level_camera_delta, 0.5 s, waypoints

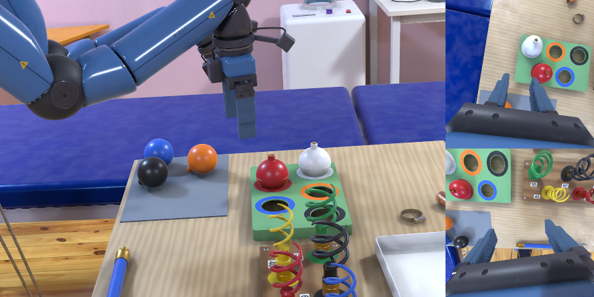R -4 448 1201, 1 100 2, 21 1 -98, 94. L 15 521 1533, 46 89 0, -4 2 -100, 41. Camera 1513, -3 38 92, 100 8 0

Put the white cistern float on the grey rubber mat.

R500500500 L605549462496502485500
